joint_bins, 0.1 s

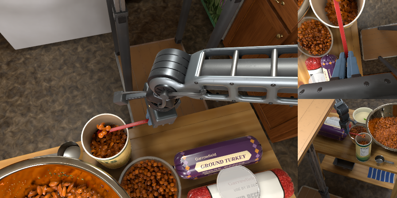R joints -14 104 112 136 99 60 -33, 570 -261 288, 0 -10 -99, -100 -2 0, 8. Torso joints 481. Camera 741 -336 838, -38 13 -92, 26 97 3

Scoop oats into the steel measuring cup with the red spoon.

135 127 125 129 128 132 107 15 128
